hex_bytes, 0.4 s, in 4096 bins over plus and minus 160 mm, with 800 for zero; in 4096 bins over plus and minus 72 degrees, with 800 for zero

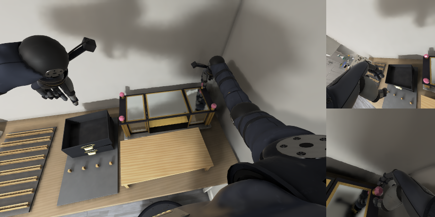R 251 622 680, -1 99 -11, 15 11 98, 35, tips 15 21 124, 24 72 125, 6 72 125, -10 41 60, -22 40 55. L -297 352 316, 0 100 -1, 82 0 -57, 29, tips 15 -25 124, 24 -68 125, 7 -69 125, -10 -40 66, -21 -39 60. Base. Head -25 52. Camera 827, 0 79 62, 100 0 0

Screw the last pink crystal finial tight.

7F18088007FA7AD50BC8D80B88D7E67F47C27F47FD7BF7F47FC80680F80A7FF81A800800800800800800B2C800800800800800800800800800800800800800800800800800800800800
